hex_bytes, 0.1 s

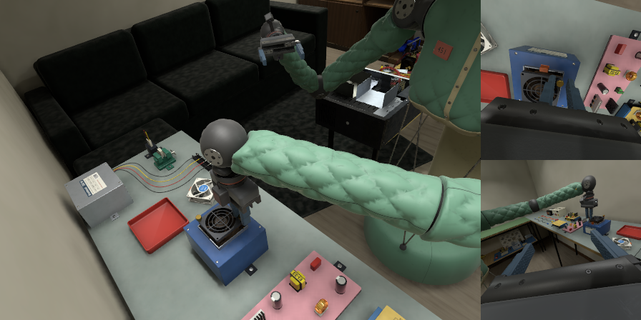R 78 398 933, 8 7 -99, -100 -2 -8, 110. L -78 535 429, 0 100 0, 60 0 -80, 22. Camera 670, -10 65 75, 99 15 0

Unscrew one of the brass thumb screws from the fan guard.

8008008008008008000008008018008007FFA95CC6
